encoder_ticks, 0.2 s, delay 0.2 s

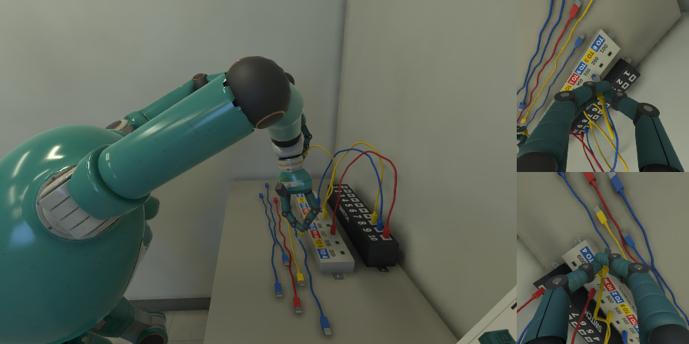R joints 150 57 -117 105 107 -73 -65, 522 -153 112, 12 -20 -97, -67 70 -23, 0, tips 0 -9 144, 12 -3 144, -12 15 147. L joints 143 55 -100 76 -74 76 68, 655 121 219, 31 -4 -95, 90 33 28, 0, tips 0 9 144, 12 2 143, -12 -14 147. Torso joints 355. Base. Camera 226 -723 479, 29 90 -33, 95 -31 -1
3757,2692,712,3242,3267,1216,1305,0,0,-9,144,12,-3,144,-12,15,147,3680,2669,915,2911,1212,2913,2825,0,0,9,144,12,2,143,-12,-14,147,355,0,0,2048

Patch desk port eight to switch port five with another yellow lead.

3760,2744,739,3290,3158,1266,1472,0,0,2,139,12,-9,141,-12,-1,141,3701,2624,953,2878,1213,2824,3003,0,0,-2,139,12,4,141,-12,4,139,354,0,0,2048
